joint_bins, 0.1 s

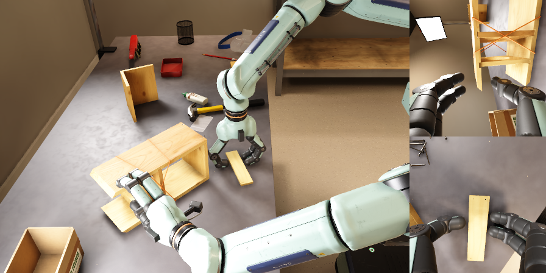R joints 0 71 23 69 147 -69 42, 701 -50 3, 0 0 -100, -94 -34 0, 44, tips 0 -34 159, 15 32 160, -15 32 160. L joints 27 74 17 53 62 53 -149, 931 230 152, 74 -66 -11, -8 7 -99, 55, tips 0 40 177, 15 -38 178, -15 -38 178. Torso joints 523. Camera 674 803 776, 11 -78 -61, -99 -10 -5

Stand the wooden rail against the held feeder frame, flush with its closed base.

128 128 128 128 128 128 128 71 128 130 128 128 126 129 128 126 129 128 128 128 128 128 128 128 89 128 126 128 128 129 128 128 129 128 128
